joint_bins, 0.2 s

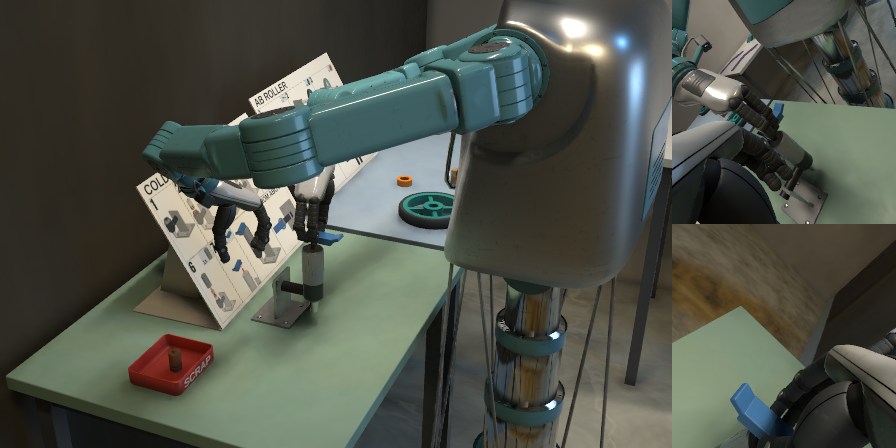R joints 62 4 -81 84 71 -57 -19, 362 135 186, 0 0 -100, -5 100 0, 17, tips 15 30 124, 21 62 125, 4 63 125. L joints 80 53 -97 80 124 -74 -96, 424 279 208, 0 1 -100, 38 92 1, 51, tips 15 -14 124, 21 -80 125, 4 -80 125. Torso joints 479. Base. Camera -300 1354 886, 41 -80 -44, -89 -45 -1

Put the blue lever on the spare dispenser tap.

128 128 128 128 128 128 128 8 128 128 128 128 128 128 128 128 128 127 133 129 134 127 136 138 137 128 128 128 128 128 128 128 128 128 128 128 128 128
